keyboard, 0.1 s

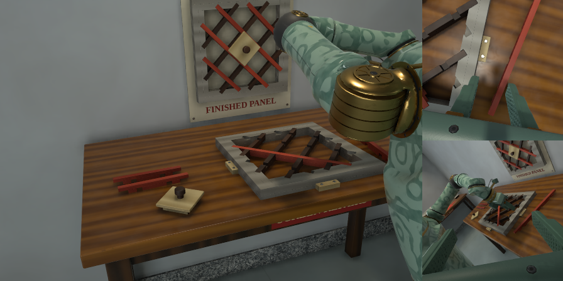R 810 155 880, -95 15 27, 31 39 87, 110. L 440 359 991, -10 94 32, 96 1 29, 40. Base. Camera 484, -2 38 92, 100 5 0

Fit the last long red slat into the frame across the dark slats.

L> d9 r1 w7 e3
